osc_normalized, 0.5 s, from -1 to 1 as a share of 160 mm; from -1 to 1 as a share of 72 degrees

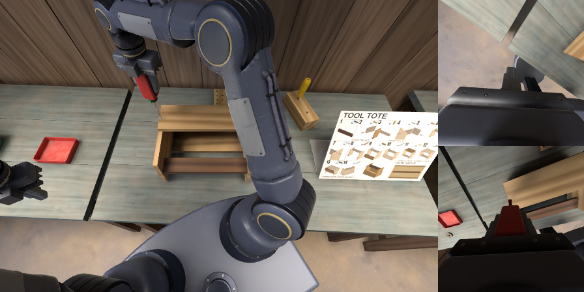R 555 -53 356, 1 -1 -100, -66 -75 0, 42. L 387 322 282, 0 0 -100, 0 -100 0, 0. Base. Head -27 61. Camera 32 -29 827, 43 -22 -87, -46 -89 0

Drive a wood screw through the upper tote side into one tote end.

[0.001, -0.005, -0.054, 0.000, 0.000, 0.000, 0.42, 0.000, -0.001, 0.001, 0.000, 0.000, 0.000, 1.00, 0.000, 0.000, 0.000, 0.000, 0.000]
